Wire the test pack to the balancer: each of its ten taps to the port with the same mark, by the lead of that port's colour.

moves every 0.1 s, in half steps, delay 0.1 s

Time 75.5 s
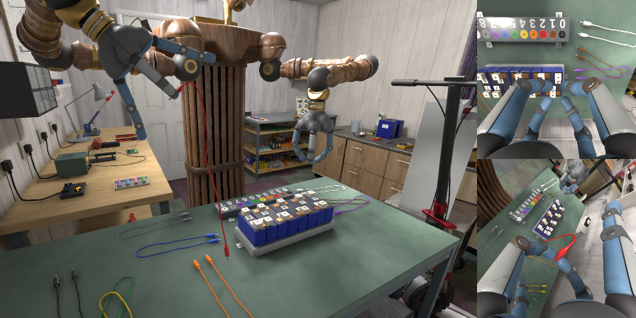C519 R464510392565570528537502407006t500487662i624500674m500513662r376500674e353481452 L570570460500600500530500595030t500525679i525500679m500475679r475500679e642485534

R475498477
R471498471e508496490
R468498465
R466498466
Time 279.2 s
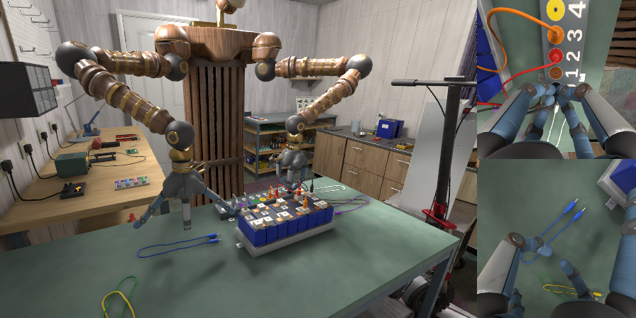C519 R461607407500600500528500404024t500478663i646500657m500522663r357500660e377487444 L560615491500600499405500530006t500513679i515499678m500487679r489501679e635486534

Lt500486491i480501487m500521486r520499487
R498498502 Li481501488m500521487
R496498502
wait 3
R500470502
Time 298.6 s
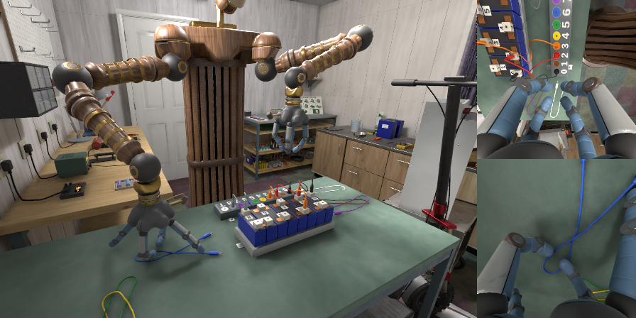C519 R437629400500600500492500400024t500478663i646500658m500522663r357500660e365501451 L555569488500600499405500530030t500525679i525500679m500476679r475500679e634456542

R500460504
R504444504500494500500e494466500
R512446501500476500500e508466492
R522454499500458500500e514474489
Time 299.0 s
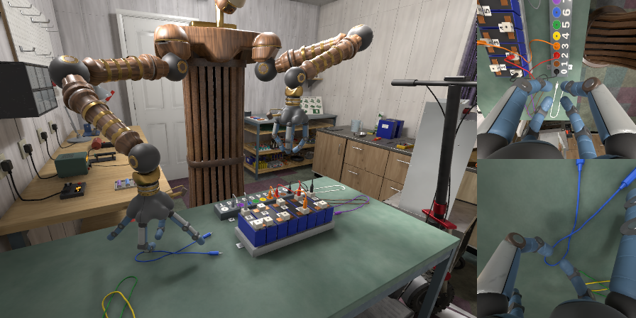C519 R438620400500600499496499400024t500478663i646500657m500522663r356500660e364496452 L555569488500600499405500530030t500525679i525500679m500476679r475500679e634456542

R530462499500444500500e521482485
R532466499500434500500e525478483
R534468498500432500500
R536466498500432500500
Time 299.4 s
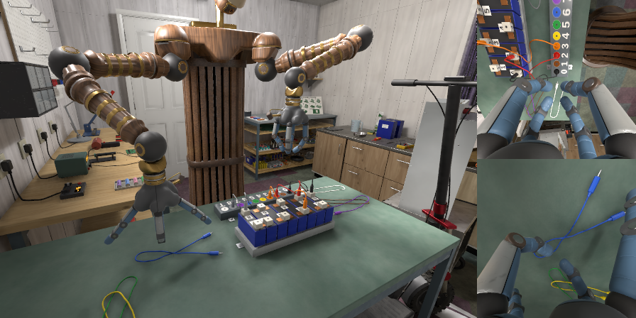C519 R444613400500600499540499409024t500478663i646500657m500522663r356500660e367490449 L555569488500600499405500530030t500525679i525500679m500476679r475500679e634456542

R536468500500432500500e525490485
R534468500500432500500e527484485
R534468498500432500500e527486485
R534468498500432500500e529488485
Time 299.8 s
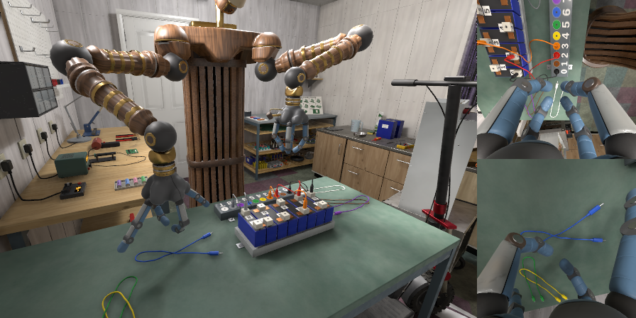C519 R452606399501600499581499442024t500478663i646500657m500522663r356500660e371486447 L555569488500600499405500530030t500525679i525500679m500476679r475500679e634456542

R534468498500432500500
R534468498500432502500
R534466498498432500500e527490487
R536468498500432500500e529486487
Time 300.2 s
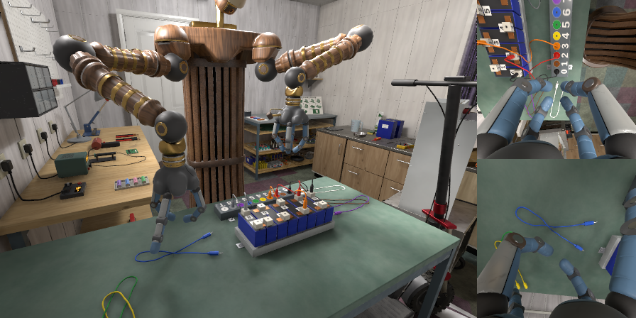C519 R460599398500600500600500491024t500478663i646500657m500522663r356500660e376483445 L555569488500600499405500530030t500525679i525500679m500476679r475500679e634456542

R534468498500432500500e529492487
R534468498500432500500e526496489
R534468498498432500500e526498489
R532468499498432500500e528494489
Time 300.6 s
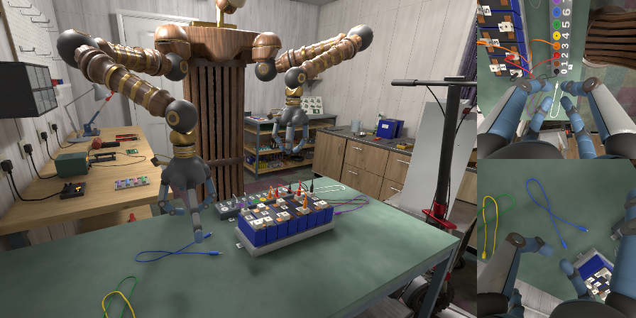C519 R467592398501600500590500543024t500478663i646500657m500522663r356500660e381480443 L555569488500600499405500530030t500525679i525500679m500476679r475500679e634456542

R532468499500432500500e529492489
R532470499500432500500e529496489
R530476499500432500500e524502491
R528490501498436500500e528510489
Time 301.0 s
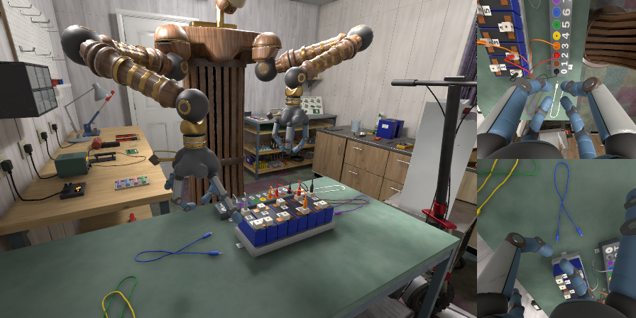C519 R474586397501600500556500583024t500478663i646500657m500522663r356500660e386477441 L555569488500600499405500530030t500525679i525500679m500476679r475500679e634456542

R530510501498444500500e528520489
R524542499500460500500e531538487
R512580499500482500500e526556489
R504594502e520564493
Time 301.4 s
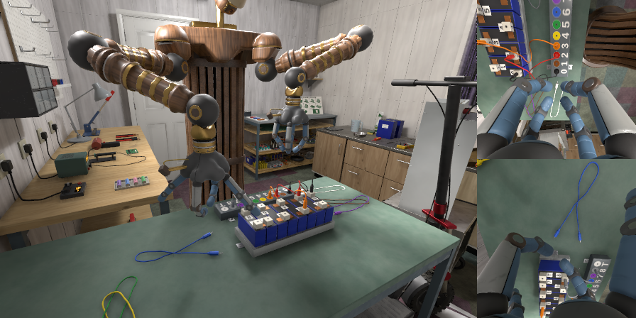C519 R480592397500600500522500598024t500478663i646500657m500522663r356500660e391481439 L555569489500600499405500530030t500525679i525500679m500476679r475500679e634456542

R498580502e516556495
R498550502e512536497
R498520504
hold
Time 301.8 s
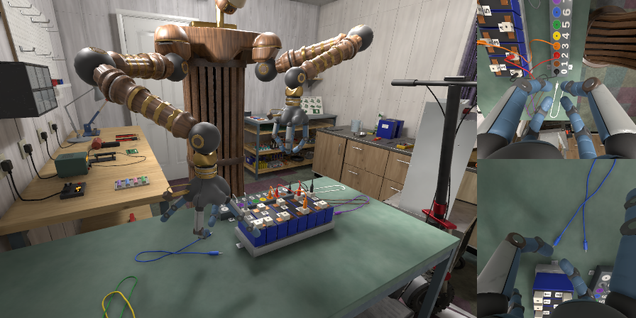C519 R480607397500600500522500598024t500478663i646500657m500522663r356500660e394492438 L555569488500600499405500530030t500525679i525500679m500476679r475500679e634456542

hold
hold
R500466500
R500432502e494464500
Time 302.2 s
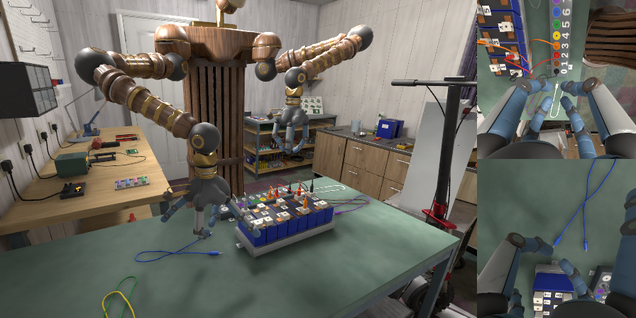C519 R480606397500600500522500597024t500478663i646500657m500522663r356500660e394492438 L555569489500600499405500530030t500525679i525500679m500476679r475500679e634456542

R498402504500496500500e490444502 Le498504496
R497390512500488500500e486438507
R496406534500468500500e478446511
R493438558502446502500e478464511
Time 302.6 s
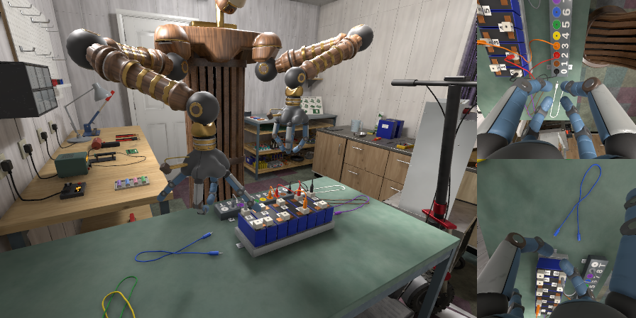C519 R480585398501600499515501599024t500478663i646500657m500522663r356500660e390480439 L555569489500600499405500530030t500525679i525500679m500476679r475500679e634456542

R490474579502434502500e476482511
R488504585502430500500e472496511
R487540575502430500500e482520505
R491566556502432500500e500542496
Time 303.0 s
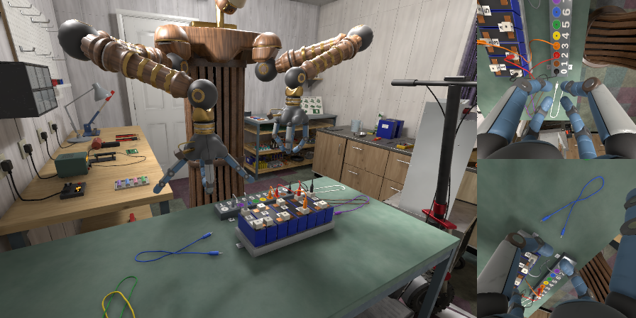C519 R477582415501600499465501594024t500478663i646500657m500522663r356500660e383474442 L555569489500600499405500530030t500525679i525500679m500476679r475500679e634456542

R496584538502440502500e508552492
R497588524500452500500e512554491
R499578512500474500500
R498562506500492500500
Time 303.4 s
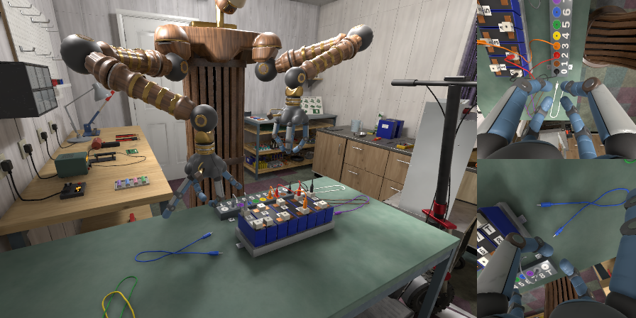C519 R476600422500600500430500571024t500478663i646500657m500522663r356500660e383483441 L555569488500600499405500530030t500525679i525500679m500476679r475500679e634456542

R498536504
hold
hold
hold
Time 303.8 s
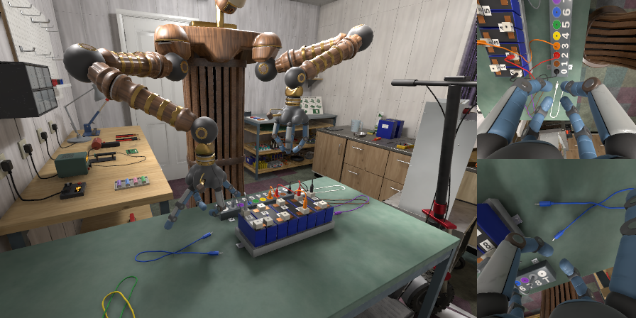C519 R476607422500600500429500570024t500478663i646500657m500522663r356500660e385489441 L555569488500600499405500530030t500525679i525500679m500476679r475500679e634456542

R500528502 L490498490498510504500
R500558502498502500500 L479498477496524510500
R500570500e520544495 L466498462493538514500
R500566500498502500500 L458496450489548519500
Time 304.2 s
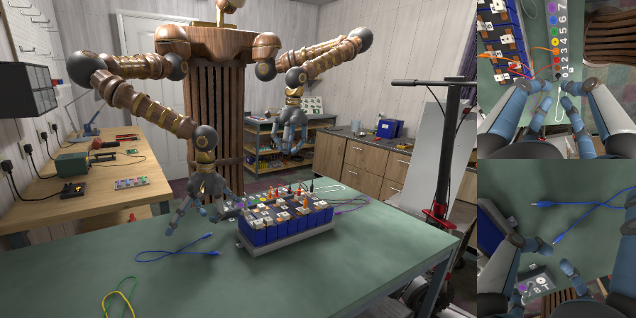C519 R476615422500600500430500571024t500478663i646500657m500522663r356500660e385494441 L552569485495600498409496542030t500525679i525500679m500476679r475500679e634458542

R500556502 L449496442485556523500e505552486
R500546502 L445496439481560525500e503560484
R500534504 L445496437477560523500e503564484
R498524502 L445496437475560523500
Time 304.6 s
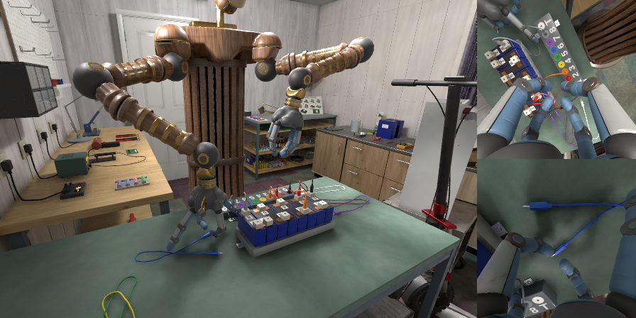C519 R476628422500600500430500571024t500478663i646500657m500522663r356500660e389502440 L540568471476597492437491577030t500525679i525500679m500476679r475500679e635468539

R498516502 L443496437471558521500
R500514502 L443496437467558522500
R500508502 L443496437465556520500e489576476
R500502502 L443496437461554520500e485574477
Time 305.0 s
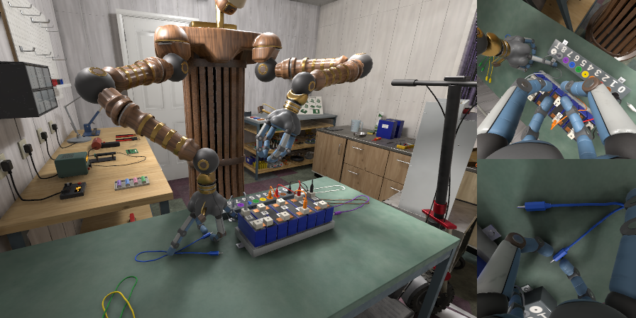C519 R476632422500600499430500571024t500479663i646500657m500522663r356500660e389505441 L528567455457589487478504598030t500525679i525500679m500476679r475500679e635485534

L443496437459552518500
L447498438457550516500
L451498444459542516500
L460498454465534512500e475566483
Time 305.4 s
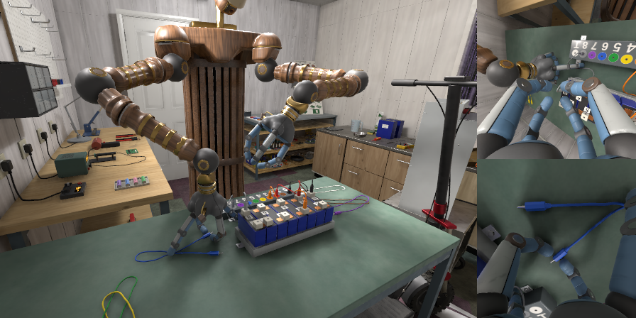C519 R476632422500600499430500571024t500479663i646500657m500522663r356500660e389505441 L515566441440578482515534593030t500525679i525500679m500476679r475500679e631501529

L471496469474524507500e479540485
Rt500499500 L481498483482514505500
L492498494
L498498500
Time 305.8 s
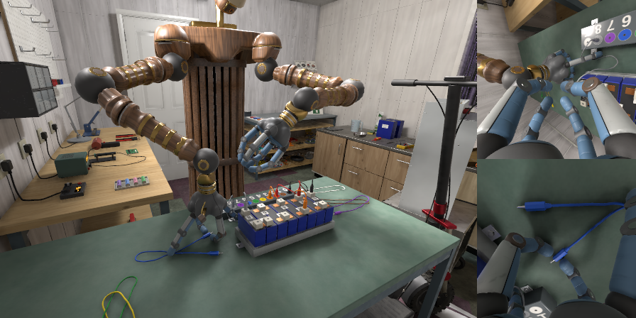C519 R476632422500600499430500571024t500478663i646500657m500522663r356500660e389505441 L509566434433571479527550582030t500525679i525500679m500476679r475500679e627511526

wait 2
R500498502t500502501m500498501r498500498
R500498502500498500500t500504500m500496500
Rt500505500m500495500
Rt500505500m500495500r497500497
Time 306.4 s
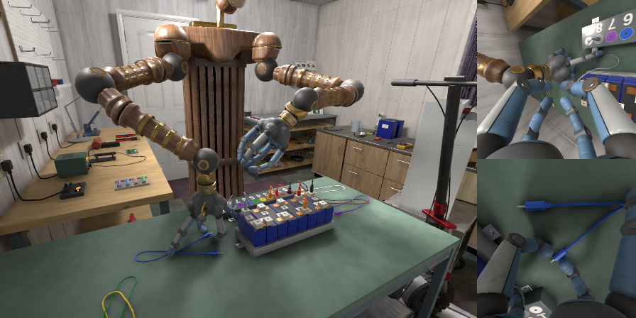C519 R476632422500600500430500571021t500480663i646500657m500520663r357500660e389505441 L509566434433571479527550582030t500525679i525500679m500476679r475500679e627512526

Rt500505500m500495500
Rt500505500m500495500
Rt500505500m500495500
Rt500502498i499500501m500496497r497500497
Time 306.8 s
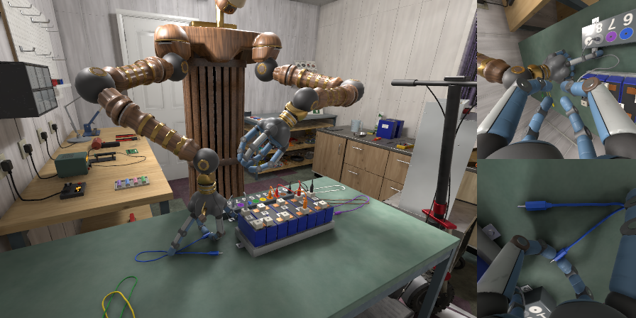C519 R476632422500600500429500571009t500486663i646500657m500515663r358500661e389505441 L509566434433571479527550582030t500525679i525500679m500476679r475500679e627512526

Rt500507495i495500505m500489493r500500499
Rt500511492i492500506m500484488r504500503
Rt500511492i492500506m500483488r506500505
Ri492500506r507500505
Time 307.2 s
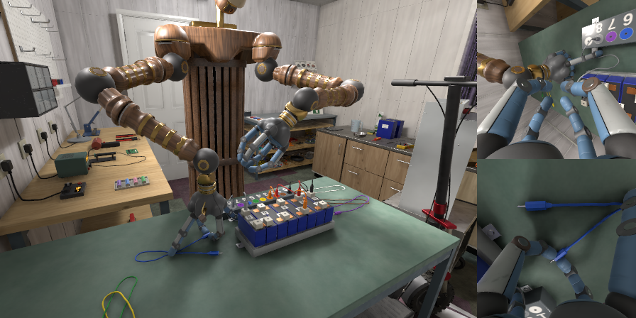C519 R476632422500600500429500571007t500487663i642500661m500513663r361500663e389505441 L509566434433571479527550582030t500525679i525500679m500476679r475500679e627512526

Ri492500506r507500505
Rr508500505
Ri492500506r508500506
R498500502
